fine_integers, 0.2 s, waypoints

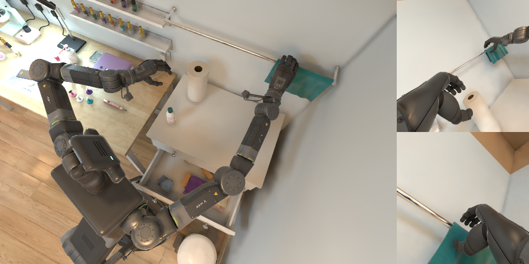R 852 -159 732, 89 29 -34, 33 11 94, 46, tips 15 17 124, 21 77 125, 4 77 125, -12 78 121, -28 80 109. L 498 183 655, 61 -27 -75, -74 15 -66, 48, tips 15 -15 124, 21 -78 126, 4 -79 126, -12 -79 122, -28 -81 109. Base. Camera 148 -302 1397, 33 25 -91, 69 -73 5
85194,-15866,73191,12538,17296,12083,4566,1507,1657,12413,2088,7736,12524,404,7710,12510,-1240,7810,12144,-2763,8007,10910,49847,18305,65462,-16306,20954,-8875,4837,1487,-1512,12440,2100,-7837,12560,429,-7862,12562,-1250,-7919,12162,-2763,-8115,10897,0,0,0

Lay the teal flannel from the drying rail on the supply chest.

85357,-15764,73163,12544,17276,12107,4552,1520,1626,12416,2089,7744,12523,401,7724,12512,-1246,7877,12138,-2754,8078,10912,49703,20826,65829,-15866,21219,-9152,4816,1487,-1565,12438,2102,-7821,12559,427,-7853,12561,-1251,-7904,12160,-2761,-8119,10894,10,-3,1
